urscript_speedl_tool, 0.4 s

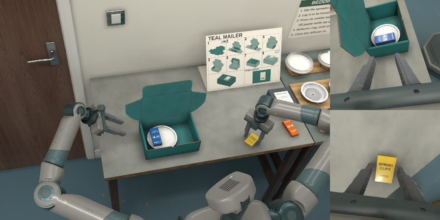R 509 1603 1109, 0 100 0, 76 0 -66, 62. L -118 1454 1043, 67 71 22, 23 8 -97, 50. Base. Camera 1623, 4 78 62, 100 -5 0

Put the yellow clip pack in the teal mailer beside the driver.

speedl(in_tool([-0.001, 0.000, -0.024, -0.01, 0.00, 0.00]), a=5) # right
rq_move(174) # right
speedl(in_tool([0.000, 0.000, 0.000, 0.00, 0.00, 0.00]), a=5) # left
rq_move(156) # left
set_base([0.000, 0.000, 0.000])
